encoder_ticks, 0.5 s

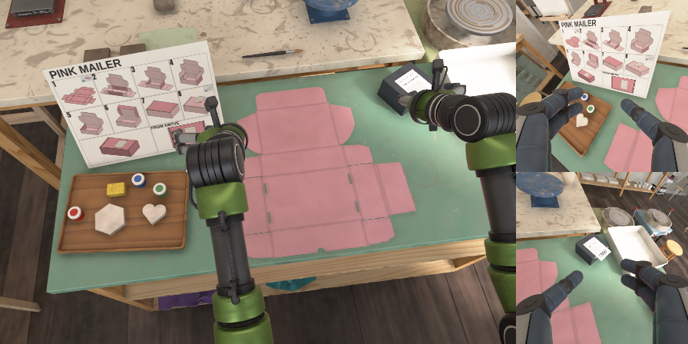R joints -1 25 89 13 -68 85, 770 -252 1172, 64 -46 -61, -33 -89 33, 50, tips 0 -34 145, 12 33 147, -12 33 147. L joints -1 24 89 12 -68 86, 767 264 1170, 63 47 -62, 35 -88 -32, 49, tips 0 34 146, 12 -33 147, -12 -33 147. Torso joints 815. Base. Camera 336 188 1828, 44 -5 -90, -17 -98 -3
2040,2328,3056,2196,1279,3015,50,0,-34,145,12,33,147,-12,33,147,2042,2326,3060,2186,1277,3028,49,0,34,146,12,-33,147,-12,-33,147,815,0,0,2048

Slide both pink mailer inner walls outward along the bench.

2046,2324,3064,2200,1276,3011,50,0,-34,145,12,33,147,-12,33,147,2037,2322,3069,2181,1274,3032,50,0,34,146,12,-33,147,-12,-33,147,815,10,39,2015
